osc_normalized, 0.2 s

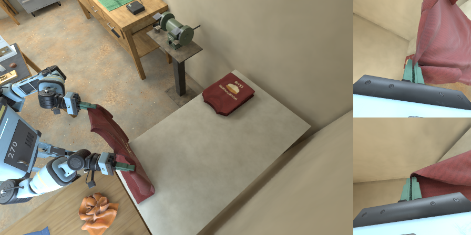R 843 -297 501, 94 -25 -21, -26 -17 -95, 2. L 649 34 500, 93 -17 -33, -36 -22 -91, 2. Base. Camera 1060 -482 1215, -1 48 -88, 99 -12 -7

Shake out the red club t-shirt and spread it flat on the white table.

[-0.044, -0.029, -0.007, 0.000, 0.000, 0.000, 1.00, -0.038, -0.022, -0.004, 0.000, 0.000, 0.000, 1.00, 0.037, 0.023, 0.000]
